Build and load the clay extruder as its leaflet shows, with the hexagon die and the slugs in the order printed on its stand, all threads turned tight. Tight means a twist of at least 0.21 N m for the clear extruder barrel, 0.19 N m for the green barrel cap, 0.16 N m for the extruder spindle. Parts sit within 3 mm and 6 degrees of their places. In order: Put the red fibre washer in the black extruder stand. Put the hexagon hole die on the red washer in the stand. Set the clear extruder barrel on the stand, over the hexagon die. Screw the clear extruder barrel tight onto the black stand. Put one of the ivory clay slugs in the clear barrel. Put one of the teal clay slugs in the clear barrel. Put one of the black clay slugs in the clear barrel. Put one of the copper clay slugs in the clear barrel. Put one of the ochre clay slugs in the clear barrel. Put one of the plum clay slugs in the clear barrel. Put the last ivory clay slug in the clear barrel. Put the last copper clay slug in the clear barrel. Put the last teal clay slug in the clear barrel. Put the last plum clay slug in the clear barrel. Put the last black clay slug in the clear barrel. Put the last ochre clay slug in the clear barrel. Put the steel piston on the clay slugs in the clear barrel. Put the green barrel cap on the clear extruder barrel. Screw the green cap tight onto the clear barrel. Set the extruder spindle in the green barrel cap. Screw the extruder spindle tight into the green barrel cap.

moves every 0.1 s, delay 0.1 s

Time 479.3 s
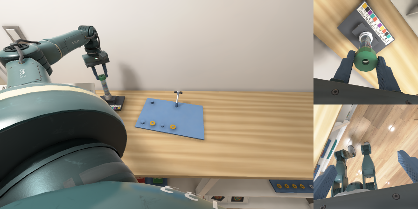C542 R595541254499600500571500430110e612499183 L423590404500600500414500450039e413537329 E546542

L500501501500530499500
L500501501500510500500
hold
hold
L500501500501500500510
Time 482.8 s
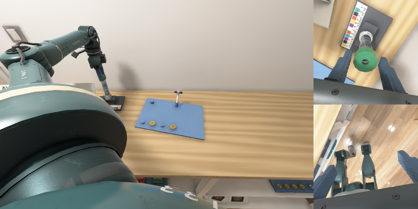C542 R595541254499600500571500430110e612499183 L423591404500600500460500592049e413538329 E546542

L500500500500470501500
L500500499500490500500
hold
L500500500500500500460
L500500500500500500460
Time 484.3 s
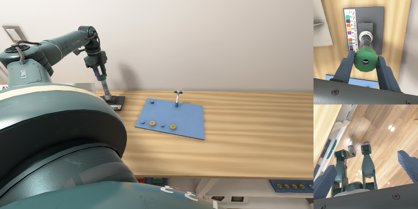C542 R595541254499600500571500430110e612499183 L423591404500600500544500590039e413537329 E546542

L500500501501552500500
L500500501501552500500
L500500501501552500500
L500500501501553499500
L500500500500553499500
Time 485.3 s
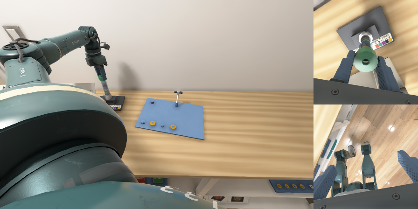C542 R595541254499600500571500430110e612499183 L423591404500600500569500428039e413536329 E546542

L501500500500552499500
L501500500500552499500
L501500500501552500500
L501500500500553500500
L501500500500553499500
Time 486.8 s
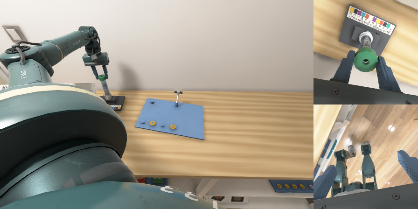C542 R595541254499600500571500430110e612499183 L423591404500600500401500484040e413538329 E546542

L500500500500500500500
hold
L500501500500488500500
L500500500500467500500
L500499500500453501500
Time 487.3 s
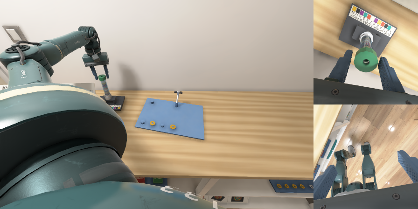C542 R595541254499600500571500430110e612499183 L423591404500600500408500461048e413537329 E546542

L500500500499448500500
L500500500499447500500
L500500500500448500500
L500500499500448500500
L499500500499448500500
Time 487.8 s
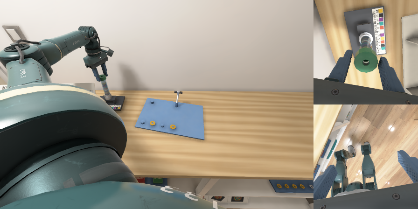C542 R595541254499600500571500430110e612499183 L423591404500600500473500404048e413537329 E546542

L500501501499448500500
L500501500499447500500
L500499500500447500500
L500499500500448501500
L500500500500448501500
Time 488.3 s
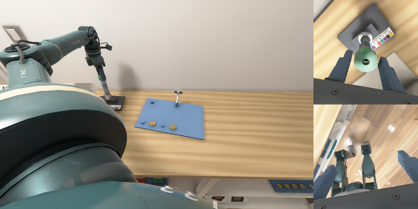C542 R595541254499600500571500430110e612499183 L422591404500600500575500433048e413537329 E546542

L501501500499448500500
L500500500499448500500
L500500500500448500500
L500500500500448500500
L500500500500448500500
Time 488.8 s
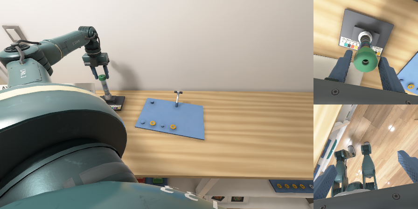C542 R595541254499600500571500430110e612499183 L423591404500600500599500517048e413537329 E546542

L500500500499447500500
L500500500499447500500
L500501500499448500500
L500499500499448501500
L500500500500448501500
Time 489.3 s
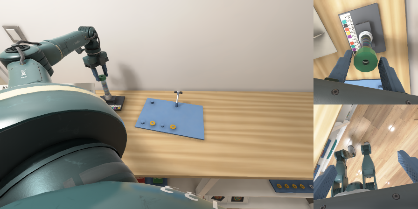C542 R595541254499600500571500430110e612499183 L423591404500600500538500593048e413537329 E546542

L500500500500448500500
L500499499499448500500
L500500500499448500500
L500501500500459500500
L500500500500481500500
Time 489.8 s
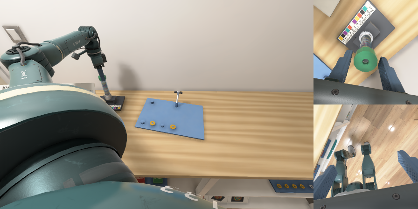C542 R595541254499600500571500430110e612499182 L423591404500600500440500580048e413537329 E546542

hold
hold
L500500500500500500460
L500500500500500500460
L500500500500500500460
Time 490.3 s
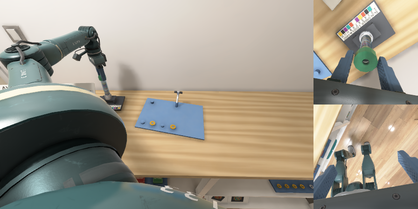C542 R595541254499600500571500430110e612499183 L423591404500600500437500577040e413537329 E546542

L500500500500500500490
L500500500500512500490
L500500500500534500490
L500500500501548500500
L500500500501551499500
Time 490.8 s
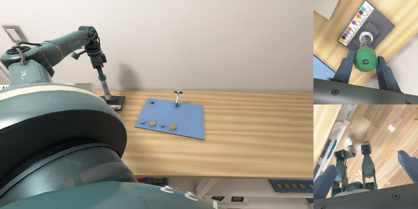C542 R595541254499600500571500430110e612499183 L423591404500600500466500594039e413538329 E546542

L500500500500552500500
L500500500501553500500
L500500500501553500500
L500500500500552500500
L501500500500552500500
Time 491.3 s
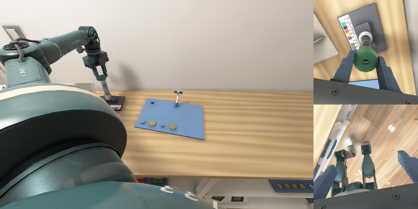C542 R595541254499600500571500430110e612499183 L423591404500600500561500579039e413536329 E546542

L501500500501553499500
L500500500501553499500
L500500500500552500500
L500500500500552500500
L501500500500553499500
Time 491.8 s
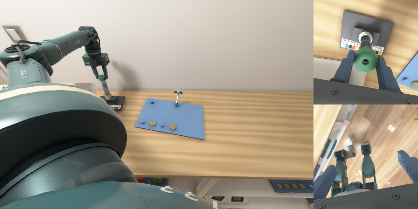C542 R595541254499600500571500430110e612499183 L423591404500600500598500481039e413537329 E546542

L500500500501553499500
L500500500501552499500
L500500500500552500500
L500500500500552500500
L500500500501553500500
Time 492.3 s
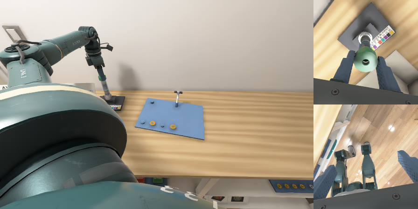C542 R595541254499600500571500430110e612499183 L423591404500600500536500407039e413537329 E546542

L500500500501553500500
L500500500500552500500
L500500500500552500500
L500500500500553499500
L500500500500553499500
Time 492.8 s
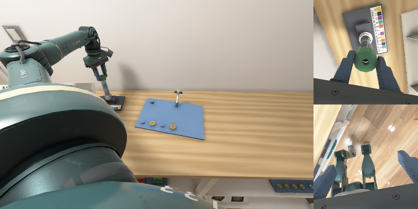C542 R595541254499600500571500430110e612499183 L423591404500600500440500420039e413538329 E546542

L500500500501552499500
L500500500501552499500
L500500500501541499500
L500500500500519500500
hold
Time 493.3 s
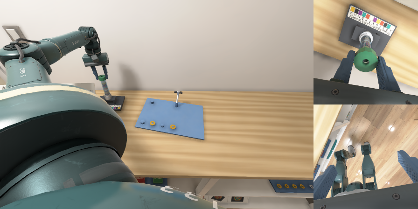C542 R595541254499600500571500430110e612499183 L423591404500600500401500485039e413537329 E546542

hold
L500500500500500500500
L500500500500500500510
hold
hold
hold
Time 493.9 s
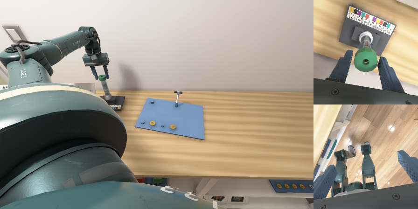C542 R595541254499600500571500430110e612499183 L423591404500600500401500485049e413537329 E546542

L500500500500489500500
L500500500500469500500
L500500500500455500500
L500500500499451500500
L500500500499450500500
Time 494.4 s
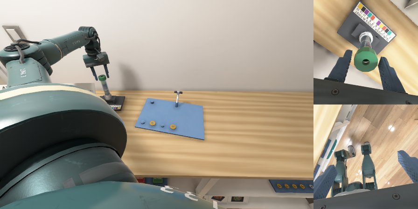C542 R595541254499600500571500430110e612499183 L423591404500600500415500447049e413536329 E546542

L500501500500450500500
L500500500500451500500
L500499500500451500500
L500500500499451500500
L500500500499451500500
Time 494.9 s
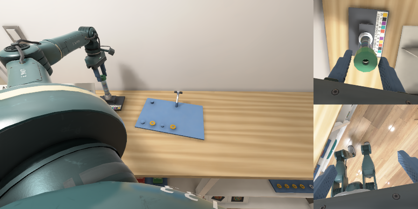C542 R595541254499600500571500430110e612499183 L423591404500600500495500400049e413536329 E546542

L500501500500450500500
L500500500500450501500
L500499500500451500500
L500500500500451500500
L500500500499451500500
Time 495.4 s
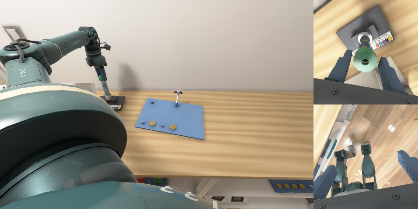C542 R595541254499600500571500430110e612499183 L423591404500600500584500445049e413535329 E546542

L500500500499450500500
L500500501500450500500
L500500500500451500500
L500500499499451500500
L500500500499451500500
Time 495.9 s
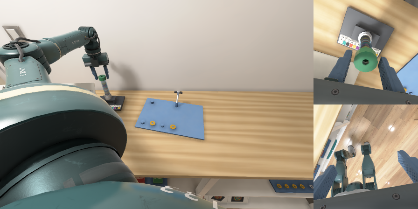C542 R595541254499600500571500430110e612499183 L423591404500600500596499528049e413535329 E546542

L500500500499451501500
L500500500499450501500
L500500500500462500500
L500500500500482500500
hold
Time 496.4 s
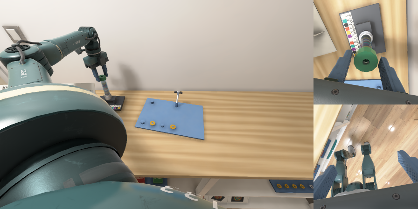C542 R595541254499600500571500430110e612499183 L423591404500600500540500592049e413536329 E546542

hold
L500500500500501500460
L500500500500500500460
L500500500500500500460
L500500500500500500490
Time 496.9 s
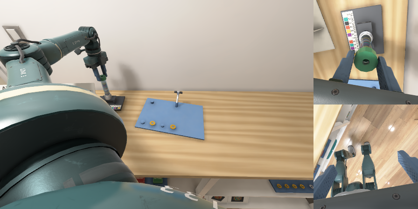C542 R595541254499600500571500430110e612499183 L423591404500600500536500593039e413536329 E546542

L500500500500511500490
L500500500500530500490
L500500500501542500500
L500500500501545500500
L500500500500539500500
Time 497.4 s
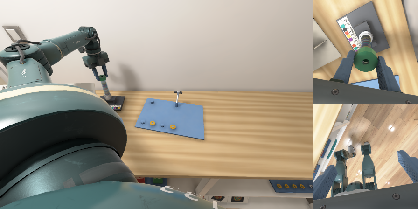C542 R595541254499600500571500430110e612499183 L423591404500600500569500573039e413536329 E546542

L500500500500527499500
L500500500500518499500
L500500500500515500500
L500500500500515500500
L500500500500515499500
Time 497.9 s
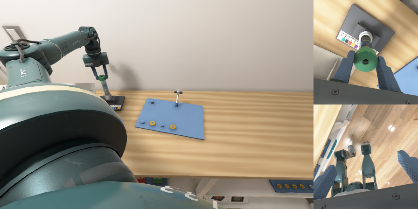C542 R595541254499600500571500430110e612499183 L423591404500600500596500527039e413537329 E546542

L500500500500522499500
L500500500501535500500
L500500500501543499500
L500500500500545499500
L500500500500539500500
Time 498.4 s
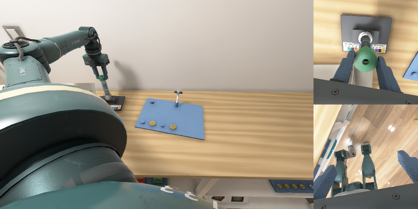C542 R595541254499600500571500430110e612499183 L423591404500600500594500467039e413536329 E546542

L500500500500528500500
L500500500500518499500
L500500500500510499500
L500500500500506500500
L500500500500506500500
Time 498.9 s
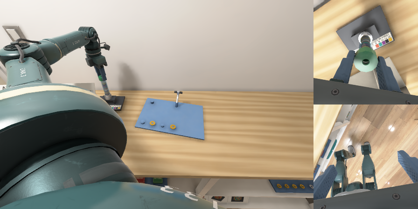C542 R595541254499600500571500430110e612499183 L423592404500600500574500433039e413536329 E546542

L500500500500506500500
L500500500500506500500
L500500500500508500500
L500500500500513500500
L500500500500517500500
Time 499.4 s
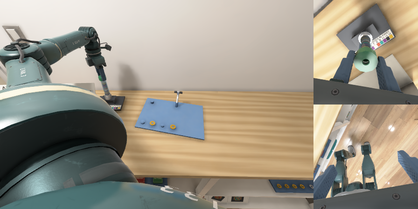C542 R595541254499600500571500430110e612499183 L423592404500600500565500424039e413536329 E546542

L500500500500517500500
L500500500500515500500
L500500500500510500500
L500500500500507500500
L500500500500498500500
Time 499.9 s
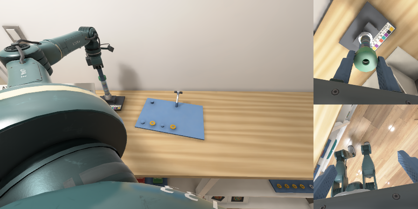C542 R595541254499600500571500430110e612499183 L423592404500600500542500409039e413537329 E546542

hold
hold
hold
hold
L500500500500505500500
L500500500500510500500
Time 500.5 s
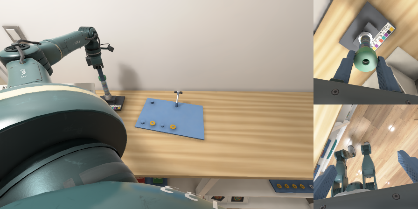C542 R595541254499600500571500430110e612499183 L423592404500600500543500410039e413537329 E546542

L500500500500513500500
L500500500500512500500
L500500500500508500500
hold
hold
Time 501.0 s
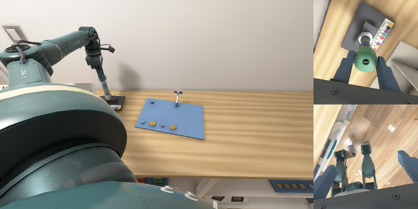C542 R595541254499600500571500430110e612499183 L423592404500600500526500404039e413537329 E546542

L500500500500504500500
L500500500500508500500
hold
hold
L500500500500501500510
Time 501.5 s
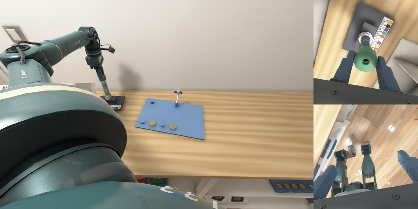C542 R595541254499600500571500430110e612499183 L423592404500600500520500402039e413537329 E546542

L500500500500501500509
hold
hold
L501498500
L503488500
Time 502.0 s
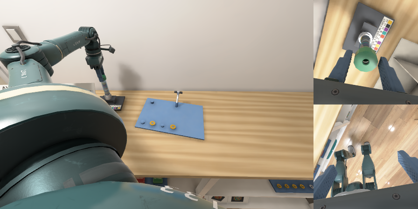C542 R595541254499600500571500430110e612499183 L423592404500600500519500402048e413537329 E546542

Re500500500 L508479499500501500488e501490500
L526485497500503500500
L547497496500505500500
L557505495500506500500
L559507495500506500500
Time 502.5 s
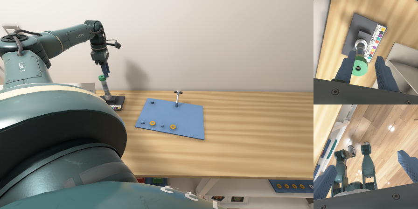C542 R595541254500600500571500430110e612499183 L434586403499600500514500401036e415530330 E546542

L559507495500506499500
L559507494500506499500
L559507495500506499500
L559507495500506499500
L558507495500506499500
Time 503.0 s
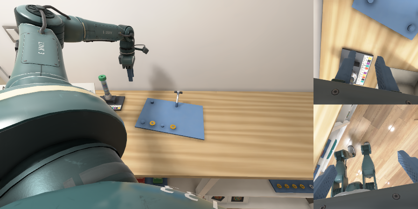C542 R595541254500600500571500430110e612499183 L471591400499600500501500400036e435516339 E546542

L558506495501506499500
L559506496501506499500
L559506496500506499500
L559507496500506500500
L558507495500506500500
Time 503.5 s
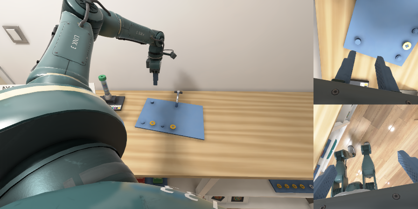C542 R595541254500600500571500430110e612499183 L500594398500600500490500400036e455514344 E546542

L554509495500506499500
L547510496501505499500e548504496
L528506497501503499500e533497494
L510501499
hold
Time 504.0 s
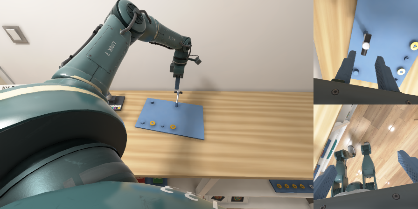C542 R595541254499600500571500430110e612499183 L526599396500600500481500402036e479516344 E546542

hold
hold
hold
L499501500
hold
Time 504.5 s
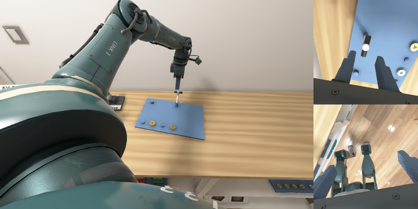C542 R595541254499600500571500430110e612499183 L527599396500600500481500402036e480516344 E546542

L500501500
hold
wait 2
L498500500 B500500499
L495500501 B500500496
L490500502500499500500 B500500493
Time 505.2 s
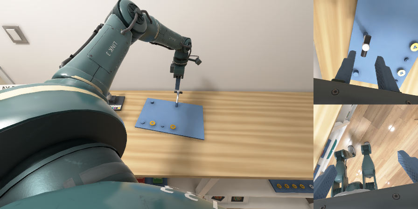C542 R595541254499600500571500430110e612499183 L526599396500600500481500402036e479516344 E546542

L486500502500497500500 B500500489
L482500503500497500500 B500500486
L479500503500497500500 B500500483
L477500504500496500500 B500500481
L476500503500496500500 B500500480
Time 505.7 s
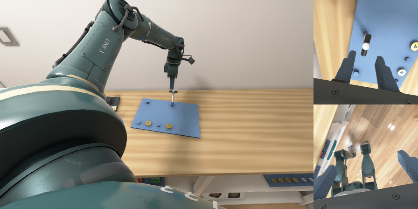C542 R595541254499600500571500430110e612499182 L517599398501600500486500401036e472514345 E546542

L475500502500496500500 B500500479
L474500502500496500500 B500500479
L475500502500496501500 B500500480
L478500502500496501500 B500500482
L481500501500497500500 B500500484
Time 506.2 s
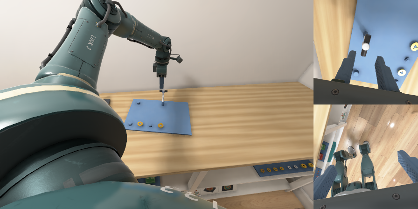C542 R595541254499600500571500430110e612499182 L503599399500600500494500400036e462512344 E546542

L484500500500497500500 B500500487
L488500501 B500500490
L492500500500499500500 B500500494
hold
L499500500
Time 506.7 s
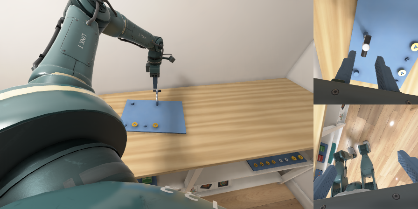C542 R595541254499600500571500430110e612499183 L496599399500600501498501400036e456511343 E546542

hold
hold
hold
L503508501
L507516502
